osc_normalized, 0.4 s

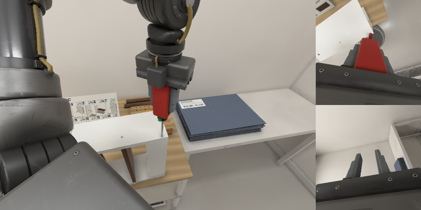R 247 -611 320, 99 -15 0, 0 0 -100, 32. L 321 195 475, 0 1 -100, 18 -98 -1, 42. Base. Head 38 42. Camera 113 50 696, 59 46 -67, 61 -79 0

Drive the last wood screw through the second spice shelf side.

[0.000, 0.000, 0.000, 0.000, 0.000, 0.000, 0.42, 0.027, 0.027, 0.160, -0.012, 0.012, 0.065, 0.42, 0.000, 0.000, 0.000, 0.000, 0.000]
